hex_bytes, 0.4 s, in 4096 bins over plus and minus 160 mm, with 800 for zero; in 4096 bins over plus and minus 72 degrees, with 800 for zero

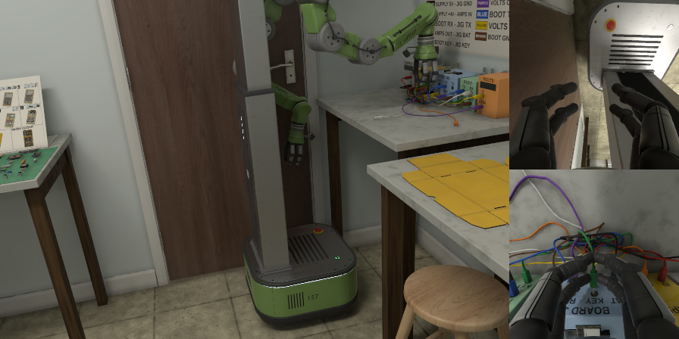R 635 371 1792, 0 100 0, -20 0 98, 0, tips 18 -5 146, 18 4 146, -18 9 146, -18 -12 145. L 96 705 1959, -24 97 -5, 19 0 -98, 50, tips 18 33 146, 18 -33 146, -18 -33 146, -18 33 146. Base. Camera 1305, -4 35 94, 99 10 0

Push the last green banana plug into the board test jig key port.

78A7FC84E8007FF7F1FFF80080080080080080080080080080080080080080080080080080099C800800800800800800800800800800800800800800800
